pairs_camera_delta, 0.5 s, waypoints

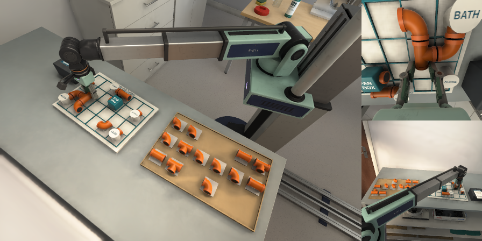R -413 -124 843, -10 55 83, -82 -51 25, 34. Base. Camera 711, 10 -55 -83

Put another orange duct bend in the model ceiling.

position x=+2 y=-10 z=-16 rotation rx=+0.0 ry=+0.1 rz=+0.0 grip=+6 | base forward=+0 left=+0 turn_left=+0.0
